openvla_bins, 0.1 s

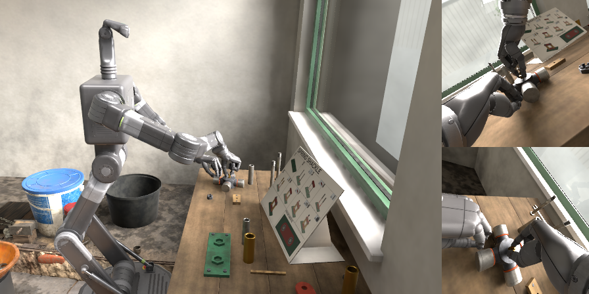R 42 133 1686, -2 95 32, 83 -16 53, 2, tips 17 33 124, 16 55 126, 7 45 63, -10 43 56, -22 42 51. L -19 147 1747, 44 90 -2, -84 42 35, 0, tips 14 -40 123, 23 -49 125, 6 -49 125, -10 -41 60, -21 -40 54. Base. Camera 739, 3 -94 -33

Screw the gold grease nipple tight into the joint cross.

128 128 128 128 128 128 0 128 128 128 128 128 128 128 128 128 128 128 128 128 128 128 128 128 128 128 128 128 0 128 128 128 128 128 128 128 128 128 128 128 128 128 128 128 128 128 128
